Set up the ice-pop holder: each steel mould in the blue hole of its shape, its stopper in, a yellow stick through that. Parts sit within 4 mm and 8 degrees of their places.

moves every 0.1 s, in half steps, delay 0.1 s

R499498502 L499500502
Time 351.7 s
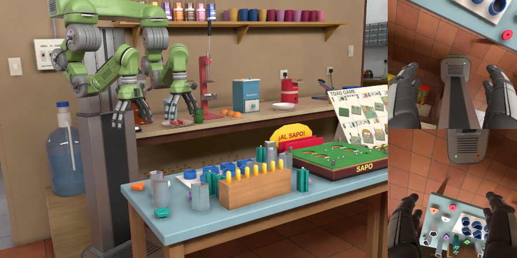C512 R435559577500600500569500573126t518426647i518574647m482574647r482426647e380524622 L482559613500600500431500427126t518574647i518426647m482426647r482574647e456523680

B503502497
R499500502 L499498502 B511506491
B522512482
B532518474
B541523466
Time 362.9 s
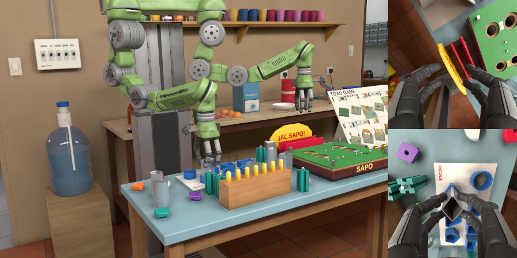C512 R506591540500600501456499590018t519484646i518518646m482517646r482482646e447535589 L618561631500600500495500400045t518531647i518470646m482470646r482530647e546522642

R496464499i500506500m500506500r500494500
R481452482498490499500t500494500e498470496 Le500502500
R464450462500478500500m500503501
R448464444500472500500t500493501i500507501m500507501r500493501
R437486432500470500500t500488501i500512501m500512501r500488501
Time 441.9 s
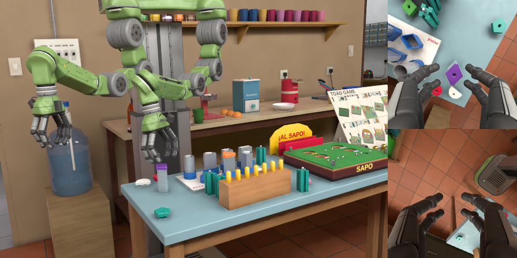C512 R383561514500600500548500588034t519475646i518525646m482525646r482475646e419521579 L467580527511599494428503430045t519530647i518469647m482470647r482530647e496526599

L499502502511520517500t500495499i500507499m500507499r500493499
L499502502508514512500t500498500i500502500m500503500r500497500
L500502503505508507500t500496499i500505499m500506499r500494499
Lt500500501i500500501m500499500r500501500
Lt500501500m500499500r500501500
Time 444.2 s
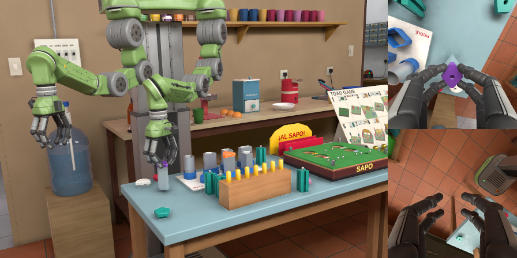C512 R383561514500600500548500588034t519475646i518525646m482525646r482475646e419521579 L468582527500600500431500428018t519517646i518482646m482482646r482517646e499527598

L534474515500464500500t499494497i500509497m500511496r500490496
L538478516500464500500t500493497i500510496m500512496r500488496
L541486516501464498500t500492497i500511496
L541488516501464498500m500513496
L541490516500464500500
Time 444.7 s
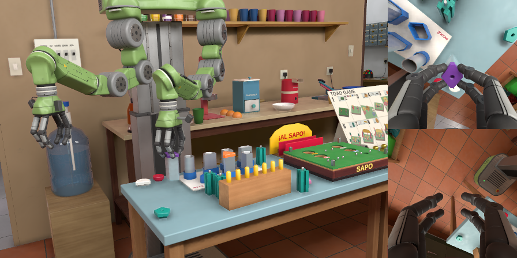C512 R383560514500600500548500588034t519475646i518525646m482525646r482475646e419521579 L478577531500600500459500409018t519516646i518483646m482483646r482517646e504529602

L543492518500464500500
L543492518501464498500
L541492516501464498500
L542492515500464500500
L543494518500464500500
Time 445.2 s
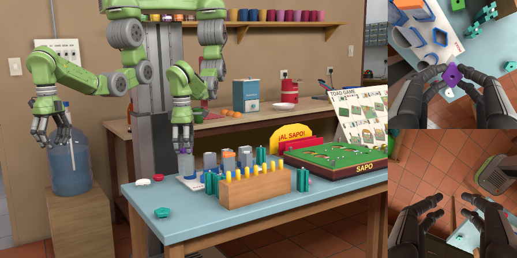C512 R383561514500600500548500588034t519475646i518525646m482525646r482475646e419521579 L488576534500600500489500401018t519516646i518483646m482483646r482517646e509531607

L544492516501462498500
L543492518501464498500
L541492516500464500500
L541496516500464500500
L540502515500464500500
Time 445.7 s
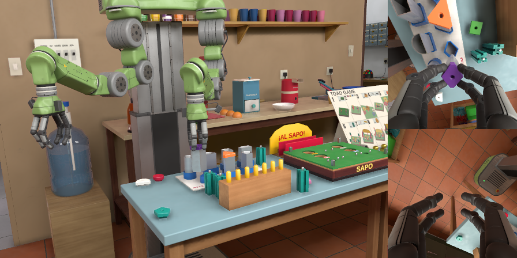C512 R383561514500600500548500588034t519475646i518525646m482525646r482475646e419521579 L501574538500600500527500404018t519516646i518483646m482483646r482517646e514533611

L535508514500468500500
L521510510501480498500
L506508505
hold
hold
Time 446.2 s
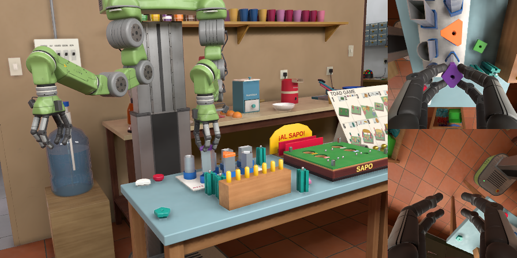C512 R383561514500600500548500588034t519475646i518525646m482525646r482475646e419521579 L506576539500600501542500409018t519516646i518483646m482483646r482517646e515535613

hold
hold
L502508504500502500500
L500518503499504502500
L502522501
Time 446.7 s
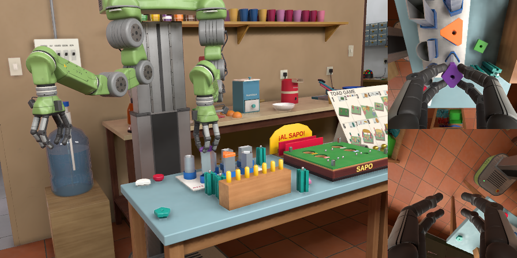C512 R383561514500600500548500588034t519475646i518525646m482525646r482475646e419521579 L505578539500600501540500408018t519516646i518483646m482483646r482517646e515536613

L502524501
L500526503
L500526503
L502520504
L502512504t500495499i500508498m500510497r500490497
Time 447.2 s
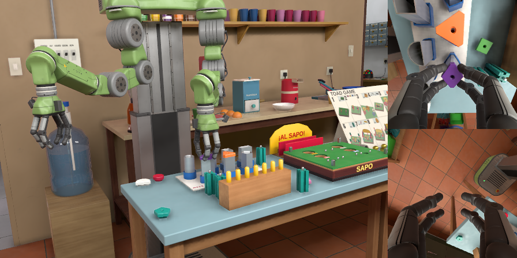C512 R383561514500600500548500588034t519475646i518525646m482525646r482475646e419521579 L505585539500600500540500408018t519516646i518483646m482483646r482517646e516539614

Lt500498499i500503499m500503499r500497499
L500500503t500501500i500499500m500499500r500501500
Lt500501500i500499500r500501500
Lt500501500i500499500m500499500r500501500
Li500499500m500499500
